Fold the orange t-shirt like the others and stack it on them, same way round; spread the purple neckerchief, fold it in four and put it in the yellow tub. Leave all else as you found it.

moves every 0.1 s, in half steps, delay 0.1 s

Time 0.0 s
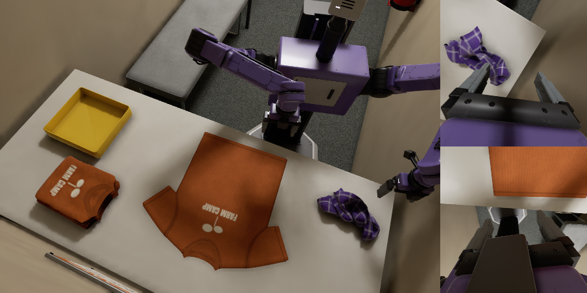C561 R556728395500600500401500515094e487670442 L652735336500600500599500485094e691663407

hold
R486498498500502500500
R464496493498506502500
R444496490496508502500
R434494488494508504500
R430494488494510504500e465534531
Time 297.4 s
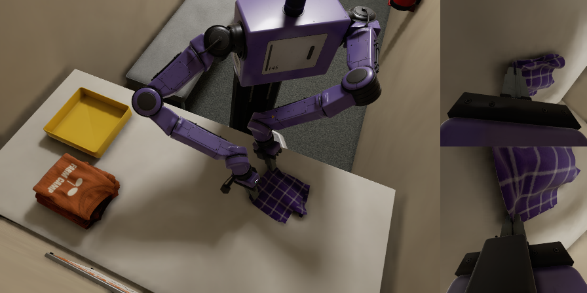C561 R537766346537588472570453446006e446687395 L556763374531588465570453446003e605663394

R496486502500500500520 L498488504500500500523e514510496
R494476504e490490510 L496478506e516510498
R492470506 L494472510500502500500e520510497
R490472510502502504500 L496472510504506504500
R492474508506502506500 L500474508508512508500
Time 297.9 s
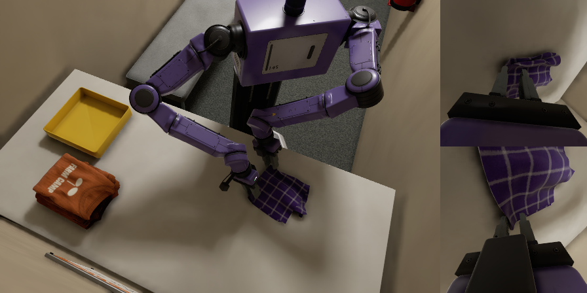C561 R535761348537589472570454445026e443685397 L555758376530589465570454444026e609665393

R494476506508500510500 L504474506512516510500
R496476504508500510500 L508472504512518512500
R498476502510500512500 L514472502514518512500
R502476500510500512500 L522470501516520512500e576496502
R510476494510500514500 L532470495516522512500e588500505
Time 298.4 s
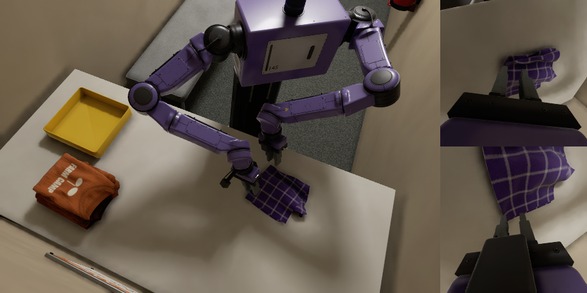C561 R534755348529593478573464442026e445683394 L557751377517594471564467431026e623662392

R516480490510500514503 L540470487516524512503e592502511
R520484487510500512500 L547472483514528508500e582500514
R522492487508500510500 L549480481514532502500e572504516
R523492483508500508500 L551480478512534500500e569502520
R527494481508500508500 L553482476512536498500e565500522
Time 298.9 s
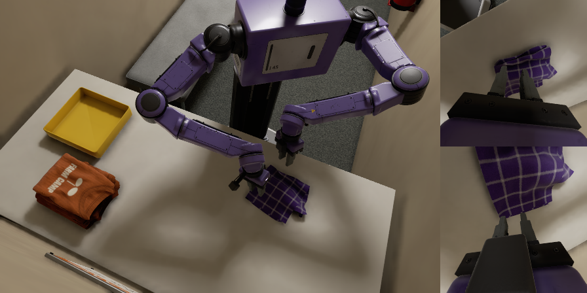C561 R539752345520597484576475440029e452683387 L568745373506598480547480414029e642662395

R531498479508500510500 L559484472510536498500e567504526
R535496475506500510500 L563482468510538498500e559506526
R535500477506500510500 L567486466512538500500e557510528
R535500475506500508500 L565486462512538500500e551508528
R535504477508500508500 L563490462512538498500e541514523
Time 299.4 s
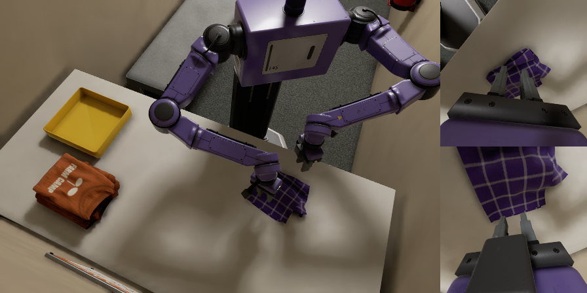C561 R547752340512599490578484439029e464684378 L582742365501599488519488403029e656664402

R533506477508500508500 L561492460510538498500
R533508477506500508500 L559494460508538498500
R531512481504500506500 L555498458506538498500
R529512483502500506500 L549500459504538498500
R525512483502500504500 L545502459504536498500
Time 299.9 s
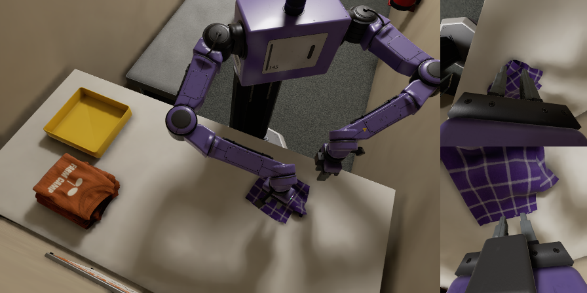C561 R553753335507600495578492438029e474684374 L594740356500600494491494401029e662666405

R522512485504500504500 L539502461504534498500e508518506
R522514487504500504503 L537504461504534498503
R520514489 L535506465502532498500
R518512489502500504500 L531506465502530500500
R514514490502500504500 L527508469502528500500
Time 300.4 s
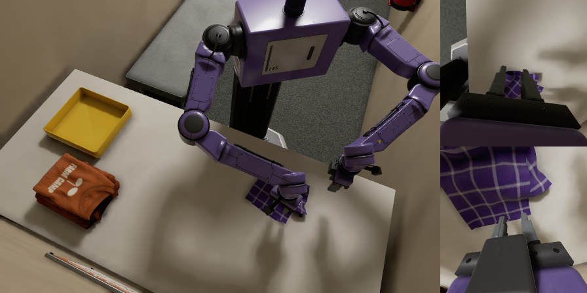C561 R559757331503600498579496438032e484686371 L604741346499600498462498407032e663670406

R514514490502500504500 L525506471502526498500
R512512490502500502500 L523506473502524498500
R510510492502500502500 L519504475502522498500
R506506496 L512504484
L506502494500506500500
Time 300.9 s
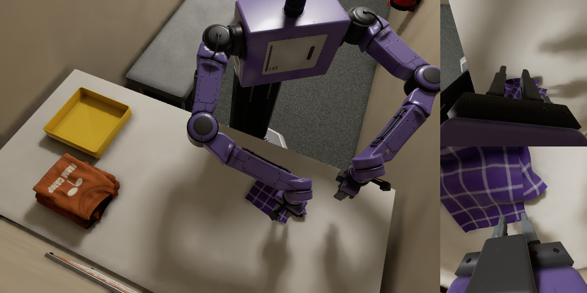C561 R562760330501600500579499438032e489687370 L609743341500600500446500416032e661671405

hold
hold
hold
R500508500
R500518500
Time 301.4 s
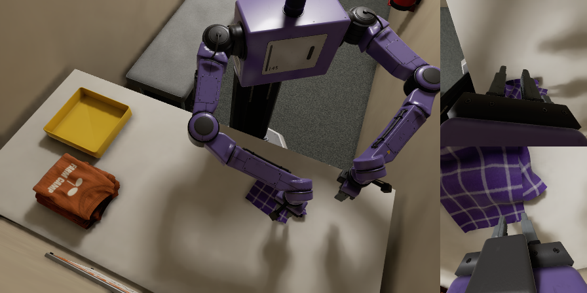C561 R562760330501600500579499438032e490687370 L609743340500600500445500416032e661672405

R500528500e510518504
R500534500500500502500e512520506 L500498500e500506500
R498532500e510518506
R498526500 L500500500
R498514498
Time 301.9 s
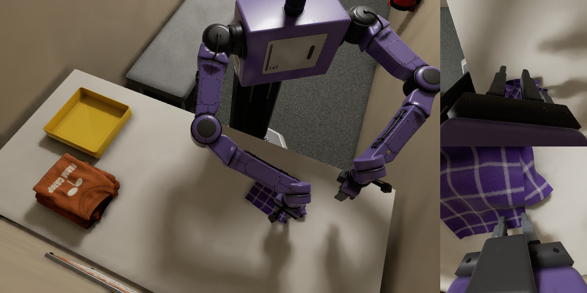C561 R561767329500600500579500438032e492691371 L609743340500600500445500416032e661672405

R500506500
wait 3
R500500500
R500502500
R500506500
R500508500
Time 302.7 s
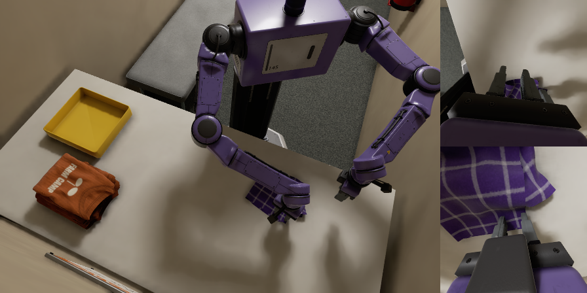C561 R561768329500600500579500438032e492691371 L609743340500600500445500416032e661672405

R500508500
R500506500
R500508502500500500497
R500508500500500500496
R500506500500500500497
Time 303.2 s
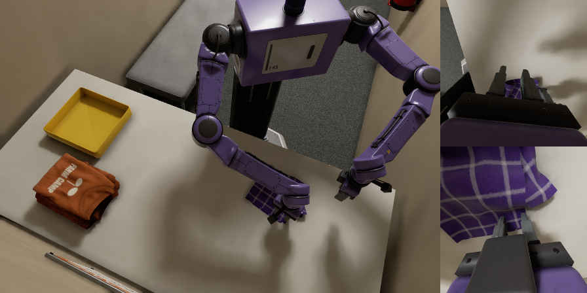C561 R561769329500600500579500438029e492691371 L609743340500600500445500416032e661672405

hold
R500506500500500500494
hold
R498506500500500500496
hold
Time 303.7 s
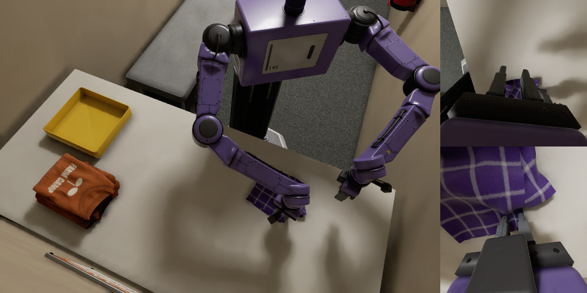C561 R562769329500600500579500438019e492691371 L609743340500600500445500416032e661672405

R498506502502500500491
R498508502502500500491
R498508500500500500495
R498506500500500500495
hold
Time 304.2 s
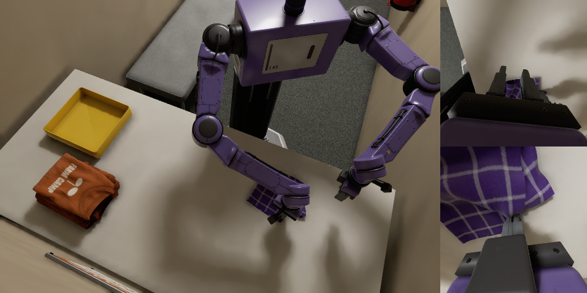C561 R562769329500600500579500438003e492691371 L609743340500600500446500416032e661672405

hold
hold
R498508502
hold
hold
R498506500
hold
R498508500
hold
hold
R498506500
hold
hold
hold
R498508500
hold
hold
R498506500
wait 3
R498508500
hold
hold
R498506500
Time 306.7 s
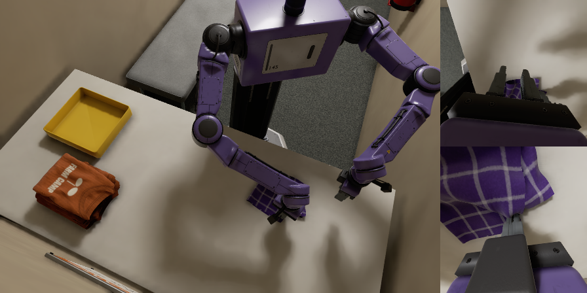C561 R562769329500600500579500438003e492691371 L609743340500600500445500416032e661672405

hold
hold
hold
hold
R498508500
hold
hold
R498506500
hold
hold
hold
R498508500
hold
R498506500
hold
hold
hold
R498508500
hold
R498506500
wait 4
R498508500
hold
hold
R498496502 L496502492500504500500
R496484506500502502500 L494502484500506500500
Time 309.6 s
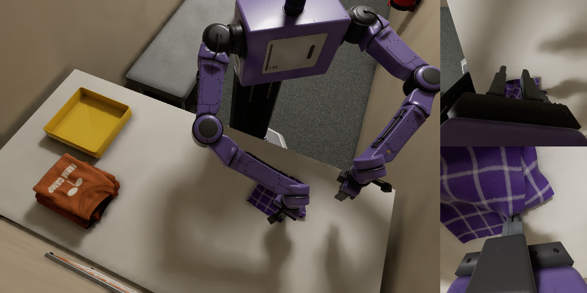C561 R562769329500600500579500438003e492691371 L609743340500600500445500416032e661672404

R494470510 L491502478500508500500
R494460514500504500500 L491500476500510500500
R491456520502508500500e476482497 L489500476500512500500
R491456524502512500500e474482499 L487502476500512500500
R489456530500516500500e470480499 L485504476500512500500
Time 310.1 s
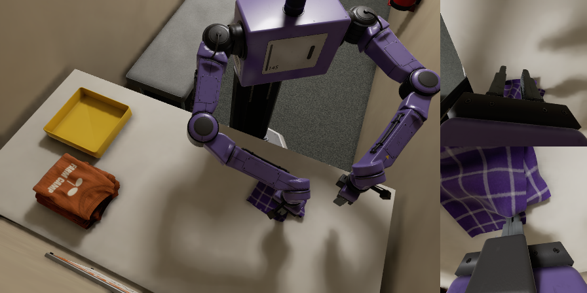C561 R560761332500600500576500435002e487687370 L607743335500600500439500421032e655673401

R491456538500520500500e470476499 L483506475500512500500
R489458546500522500500e468476501 L479506479500512500500
R486462552502522502500e468476503 L479506479498512500500
R486468556502524502500e470476503 L477508481498512500500
R484476558502526500500e470482505 L475512481498514500500
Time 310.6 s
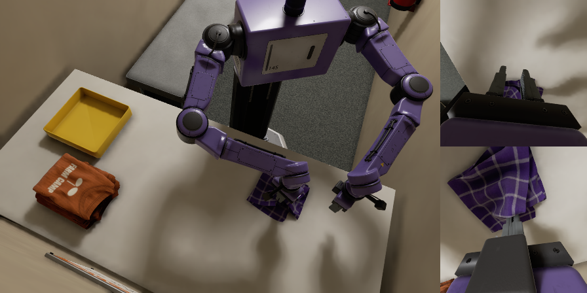C561 R558751342500600500565500424002e479681371 L603744330500600500431500427032e648675398

R484486554500528500500e470488507 L472512483500514500500
R484494552500528500500e474492507 L472512485500512500500
R485500548502528500500e482492505 L472510487500510500500
R487500544502528500500e482492505 L472510489498510500500
R487500540502526500500e480496507 L474510493498510500500
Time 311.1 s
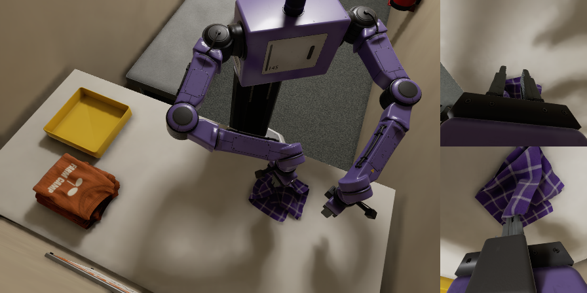C561 R554749353500600500548500412002e474679372 L597747326500600501425500434032e641677396

R487500536500522500500 L476510495500508500500
R489500530500518500500 L478508497500508500500
R489500526500516502500 L480508497500506500500
hold
hold
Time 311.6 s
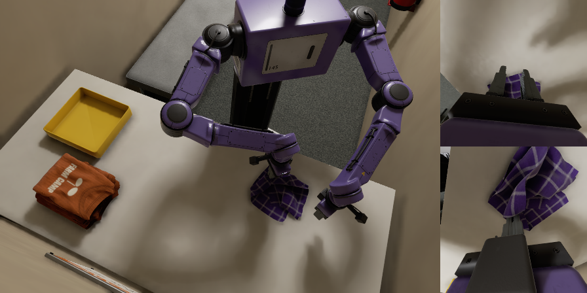C561 R552749361500600500532500405002e470678374 L591749325500600500421500439032e636679395

hold
hold
hold
hold
hold
hold
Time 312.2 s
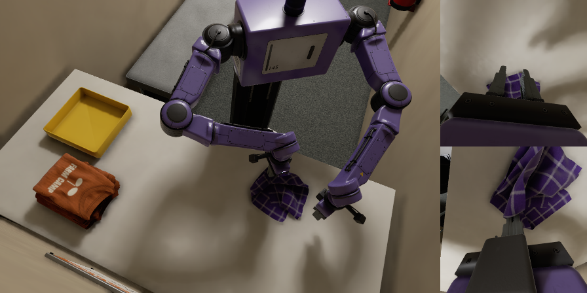C561 R551749362499600500530500405002e470677374 L591749325500600500420500439032e635679394

hold
R500500502 L492504506500496500500
L486508512500490500500
L475512519500482502500
L471516523500478502500
L467520527502472502500
L465522527502468502500e496512502
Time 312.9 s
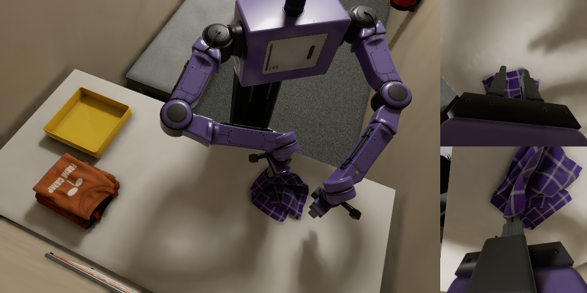C561 R551749362499600500530500405002e470677374 L586752329499600500428499431032e635679395

L467524527502466502500e496514502
L469526523502466502500e494514502
L475528517502466502500
L484530512502470502500
L490536508500476502500
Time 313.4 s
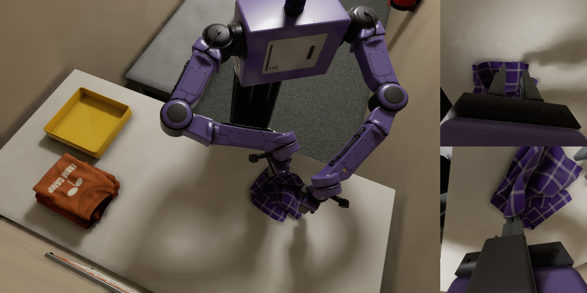C561 R551749362499600500530500405002e470678374 L579758334497600501450500414032e633682395

L494544504500482502500
L494542502500488500500
L496534502500492500500
L500518500
L500508500
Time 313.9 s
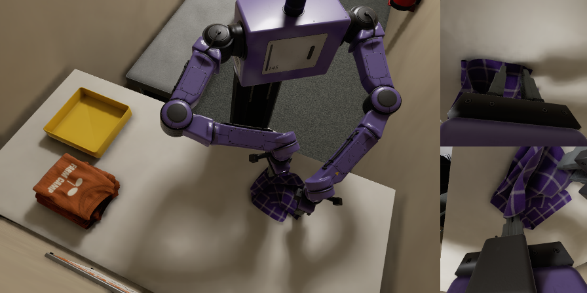C561 R551749362499600500530500405002e470677374 L578767335497600501461500408032e631685395

L500502500500500500497
hold
hold
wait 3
L500502500
L500504500500500500503
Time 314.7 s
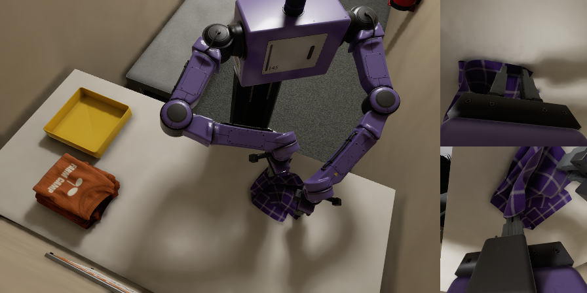C561 R551749362499600500530500405002e470677374 L578767335497600501461500408029e630686395

hold
L500502502
L500502502500500500497
hold
L502504500
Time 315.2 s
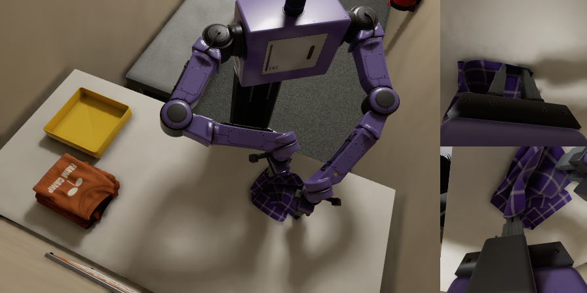C561 R551749362499600500530500405002e470677374 L578768335497600501461500408029e630686395

L500504500500500500497
hold
hold
L500502500
L500504500500500500496
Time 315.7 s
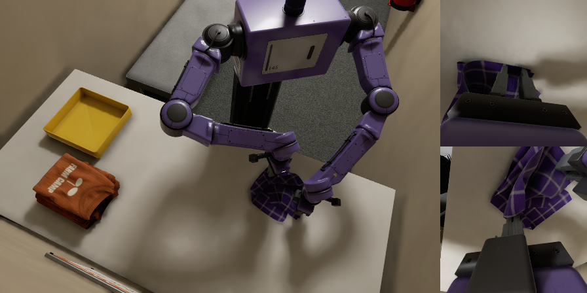C561 R551749362499600500530500405002e470677374 L578769335497600501461500408026e630686395

hold
L500504500
hold
L500506500500500500494
hold
hold
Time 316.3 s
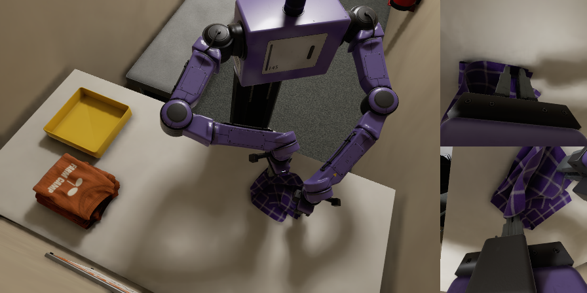C561 R551749362499600500530500405002e470677374 L578769335497600501461500408017e630686395

hold
L500504500500500500491
L500504500500500500491
L500504500500500500495
L500506500
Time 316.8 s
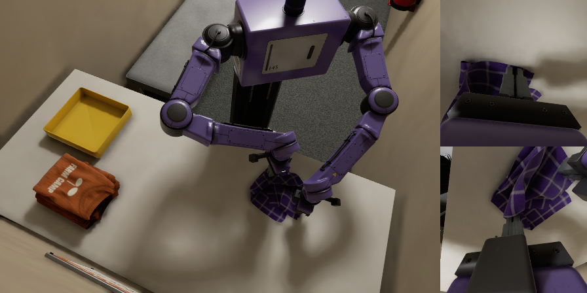C561 R551749362499600500530500405002e470678374 L578769335497600501461500408003e630686395

hold
hold
hold
hold
hold
L502504500
hold
hold
L500506500
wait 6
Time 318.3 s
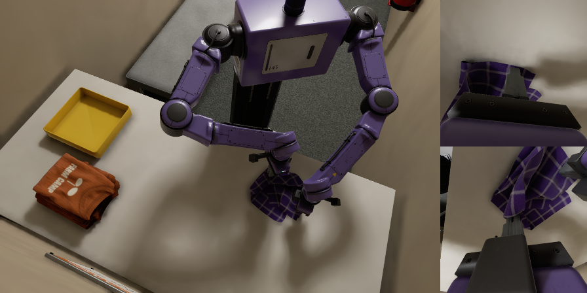C561 R551749362499600500530500405002e470677374 L578769335497600501461500408000e630686395

hold
L500504500
hold
hold
L502506500
hold
hold
hold
hold
hold
hold
hold
hold
L500504500
hold
L500506500
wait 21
R500500498500502496500 L502488498500508502500
R500502498498502494500 L504472498500516502510
R498502500496500492500 L504460496500522502500
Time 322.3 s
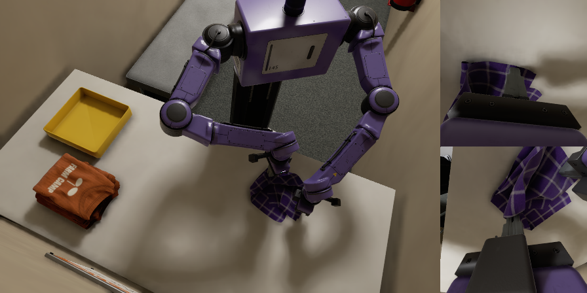C561 R551749362501600500529499404002e469678374 L578767335497600501457499410009e631685395

R498502502494500494500 L502462498500526502503
R498500502496500494500 L500472498500530502500
L500484500500532500504
R500502500498500498500 L498490500498534500500
R500502500498500498500 L498492498498536500504e502506502
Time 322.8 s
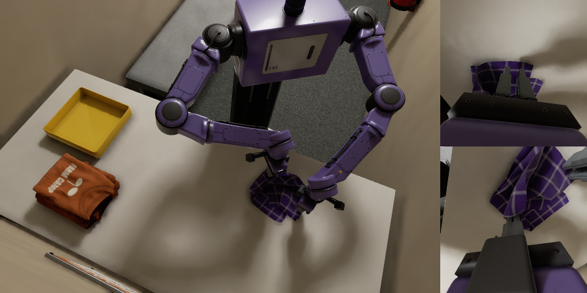C561 R551749362505600497529496404002e467678375 L578761334496600502439499421016e632682395

R500500502498500498500 L498492498498538500500
R500500502498500498500 L498494500498538500504
R500500500498500498500 L496494500498540502500
R500502500498500496500 L498494500498540502504
L498494498500540500500
